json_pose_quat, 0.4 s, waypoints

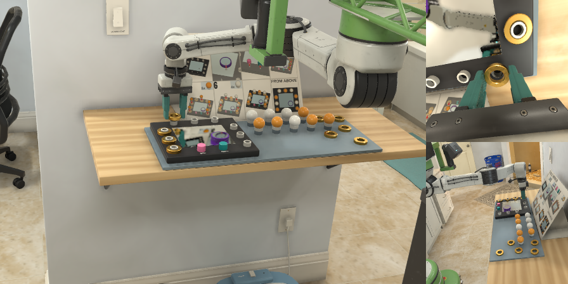R 898 280 67, 0 0 -100, 0 100 0, 41. Base. Camera -710 668 730, 87 -28 -41, -28 -96 5
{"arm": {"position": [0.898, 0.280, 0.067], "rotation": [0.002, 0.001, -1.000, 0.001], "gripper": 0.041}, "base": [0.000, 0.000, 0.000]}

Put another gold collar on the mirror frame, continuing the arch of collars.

{"arm": {"position": [0.899, 0.281, 0.060], "rotation": [0.000, 0.002, -1.000, 0.000], "gripper": 0.031}}
